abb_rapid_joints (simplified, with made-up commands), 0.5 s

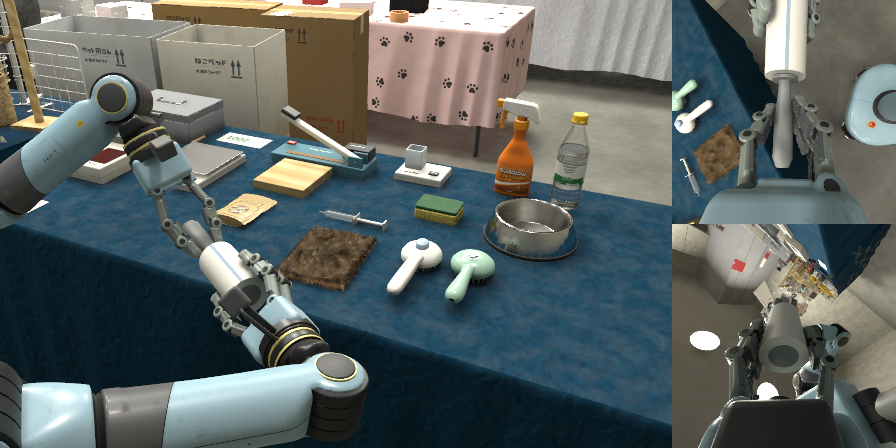R joints 33 -7 49 83 -98 41, 484 53 206, -22 97 1, -76 -17 -62, 50. L joints 10 8 117 -143 98 -67, 460 160 205, 34 -49 -80, -94 -22 -27, 20. Torso joints 463. Camera 398 -602 646, 28 83 -48, 95 -32 0
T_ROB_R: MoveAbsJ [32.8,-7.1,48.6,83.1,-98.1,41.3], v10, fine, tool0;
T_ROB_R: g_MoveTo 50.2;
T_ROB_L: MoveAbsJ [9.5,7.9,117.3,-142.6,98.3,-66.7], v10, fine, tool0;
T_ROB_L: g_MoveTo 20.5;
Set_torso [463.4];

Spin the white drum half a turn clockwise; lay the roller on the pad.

T_ROB_R: MoveAbsJ [33.0,-7.1,48.3,83.1,-98.0,41.1], v10, fine, tool0;
T_ROB_R: g_MoveTo 45.3;
T_ROB_L: MoveAbsJ [9.5,7.9,117.3,-142.5,98.2,-66.6], v10, fine, tool0;
T_ROB_L: g_MoveTo 0.0;
